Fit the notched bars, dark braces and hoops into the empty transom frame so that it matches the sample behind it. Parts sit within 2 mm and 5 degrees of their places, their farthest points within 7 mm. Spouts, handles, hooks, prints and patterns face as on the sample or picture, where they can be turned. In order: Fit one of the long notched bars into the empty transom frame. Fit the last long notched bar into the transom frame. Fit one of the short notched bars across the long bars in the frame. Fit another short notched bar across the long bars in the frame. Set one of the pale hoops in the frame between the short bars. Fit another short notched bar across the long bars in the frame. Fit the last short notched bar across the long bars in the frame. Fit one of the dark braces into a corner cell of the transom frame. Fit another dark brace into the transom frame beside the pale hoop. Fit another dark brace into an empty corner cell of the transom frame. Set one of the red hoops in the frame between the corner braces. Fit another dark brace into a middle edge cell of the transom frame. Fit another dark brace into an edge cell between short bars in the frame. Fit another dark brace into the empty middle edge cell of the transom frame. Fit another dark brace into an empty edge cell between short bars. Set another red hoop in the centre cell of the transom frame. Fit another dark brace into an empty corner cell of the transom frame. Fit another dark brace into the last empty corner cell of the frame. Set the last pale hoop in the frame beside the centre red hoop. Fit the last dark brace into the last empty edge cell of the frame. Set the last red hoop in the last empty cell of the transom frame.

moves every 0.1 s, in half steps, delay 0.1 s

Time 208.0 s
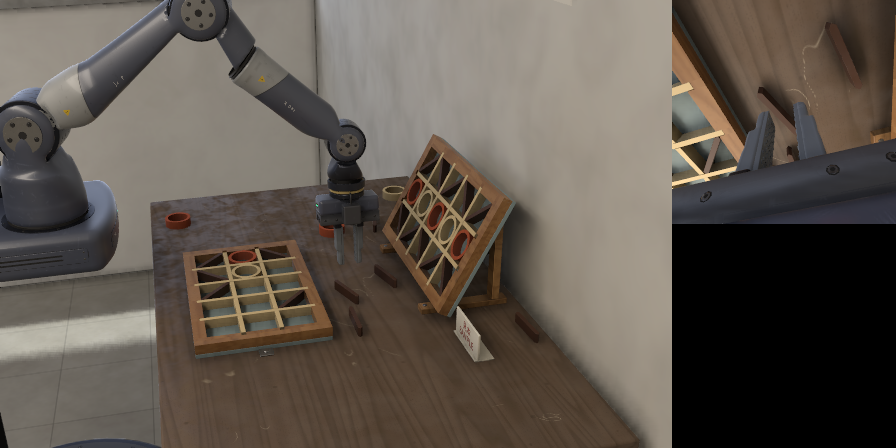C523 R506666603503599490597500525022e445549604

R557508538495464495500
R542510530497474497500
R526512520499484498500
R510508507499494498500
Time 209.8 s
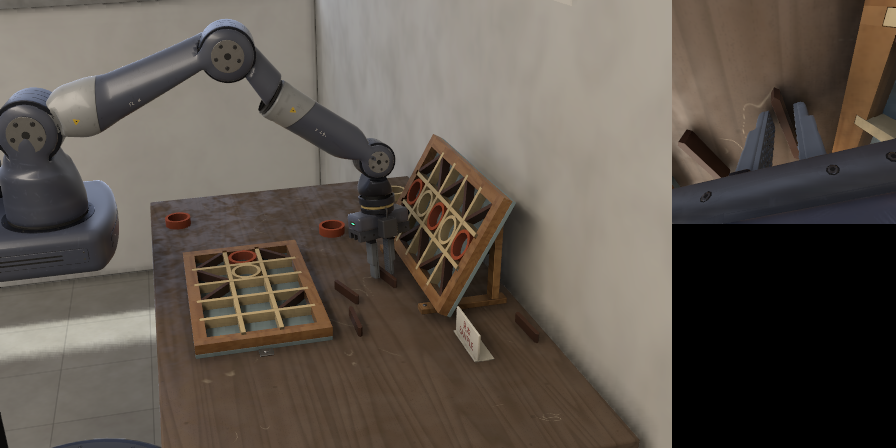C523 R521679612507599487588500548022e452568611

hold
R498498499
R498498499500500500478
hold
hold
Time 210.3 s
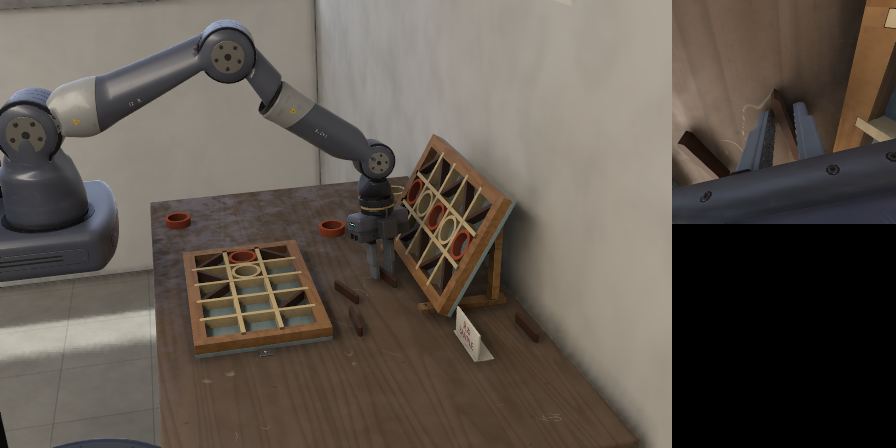C523 R521679613507599487588500548017e452568611

hold
hold
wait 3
R499486498
R495474497
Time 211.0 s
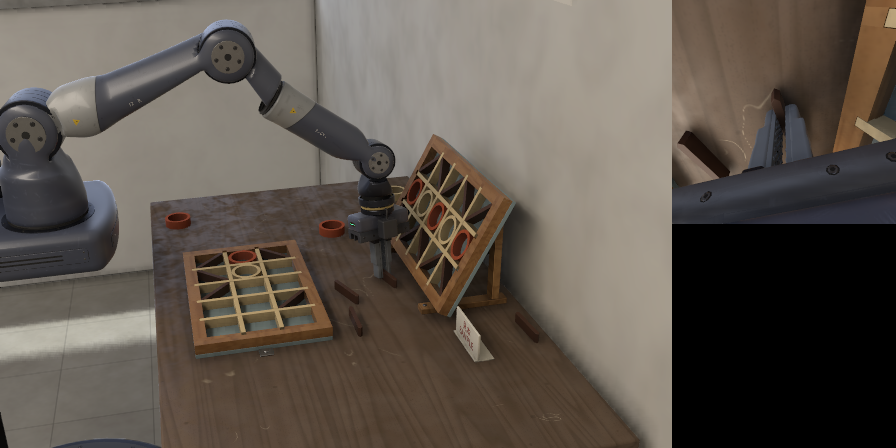C523 R521679613507599487588500548007e452568611

R477460494500496500500
R455454488500492500500
R428460481500484500500
R408476476500474500500
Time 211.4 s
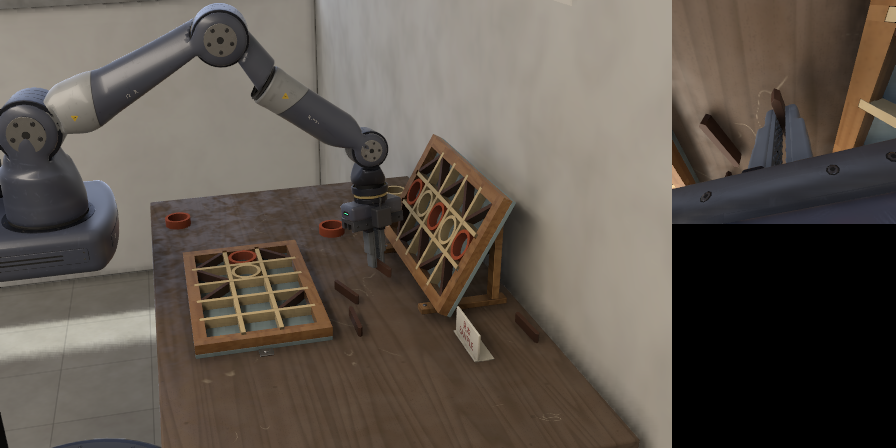C523 R516672611508599487586500551007e449558610

R399486475500468500500
R395492474501464502500
R394496472501464502500
R397500473500466500500
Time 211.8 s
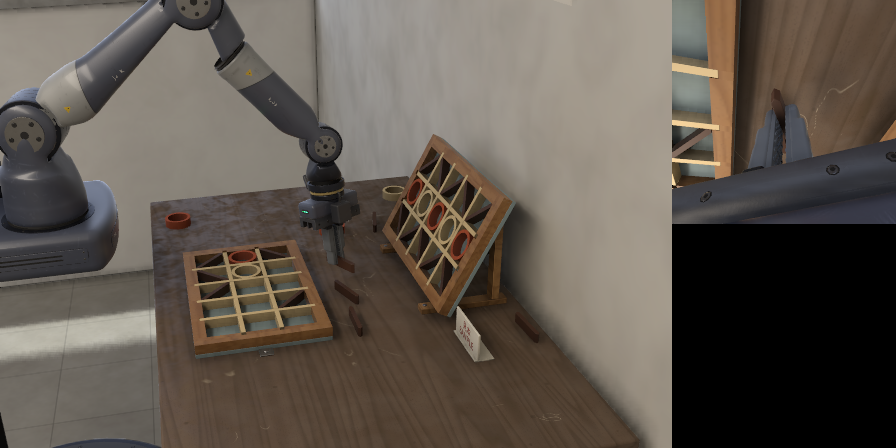C523 R495668606511599489573500569007e440542606

R410502478500472500500
R426506481501480502500
R448508486501486502500
R466510491500492500500
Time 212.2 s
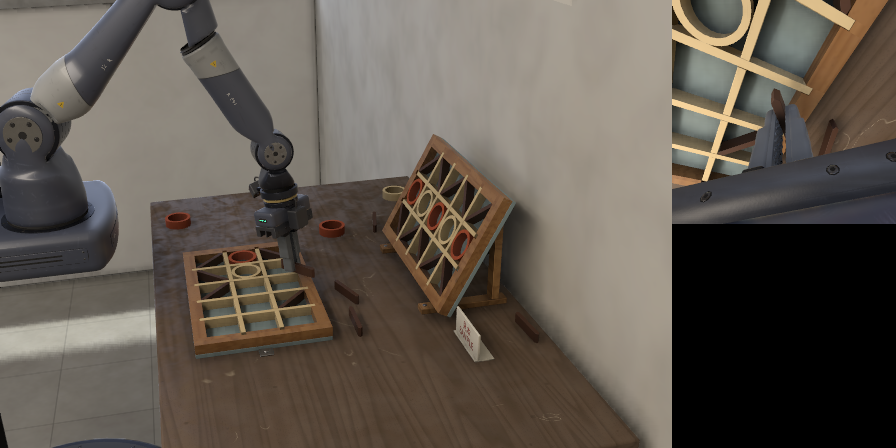C523 R476669600513599492556499583007e434535602

R482506495
hold
hold
hold
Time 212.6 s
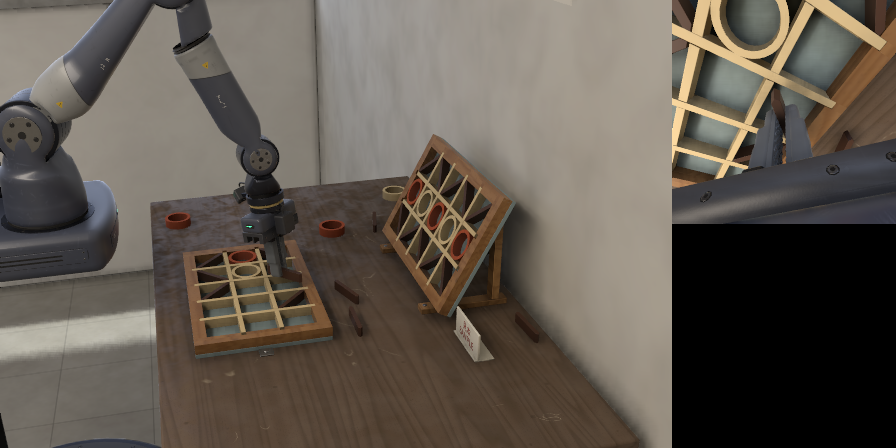C523 R471671599513599492553500585007e434534602

R500508500
R500514500
R500514500
R498510501500498500500
hold
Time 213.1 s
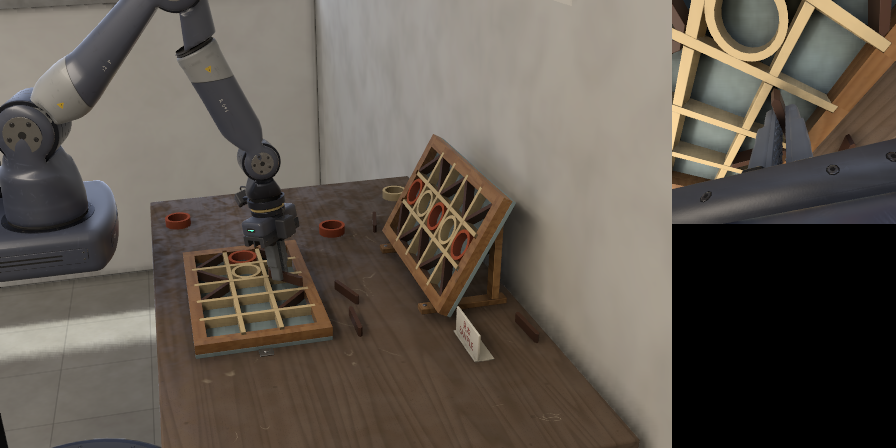C523 R471673599513599492553500585007e435536602

R498500499
hold
hold
R500504500500504500500
R500508500500506500500
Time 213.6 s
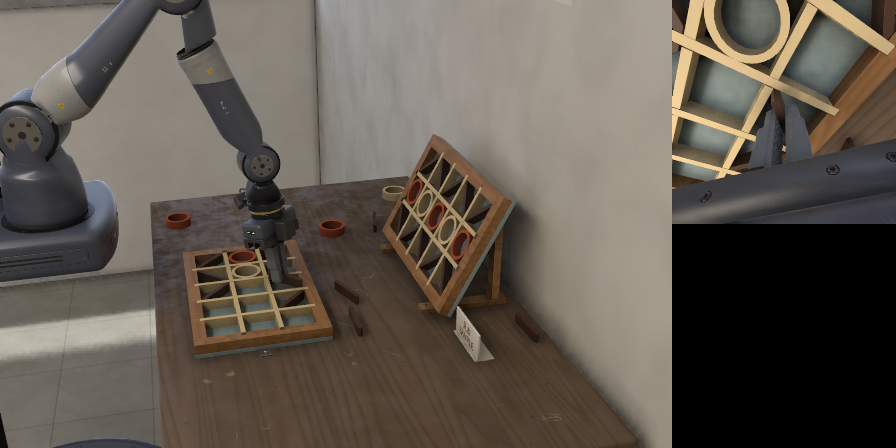C523 R471674599513599492553500585007e436537602

R498514501500508500500
R498518501500510500500
R498522501
R498526501
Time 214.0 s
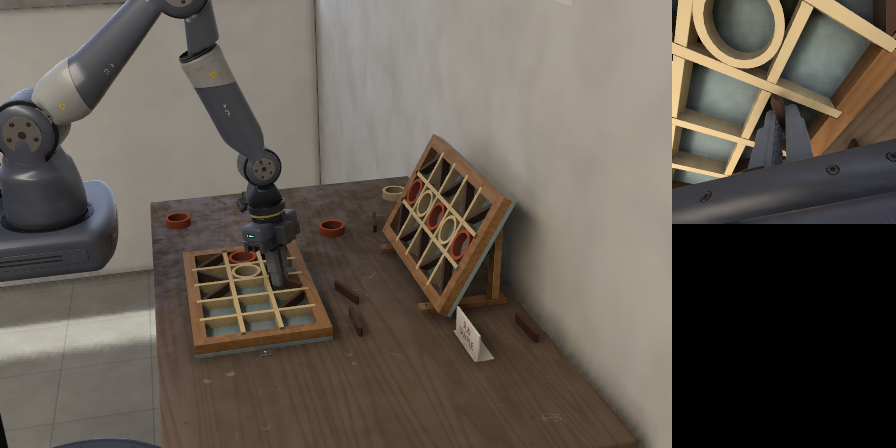C523 R471676599513599491557500582007e437538602

R498524501
R498518501
R498518501502500501500
R498518501502496501500
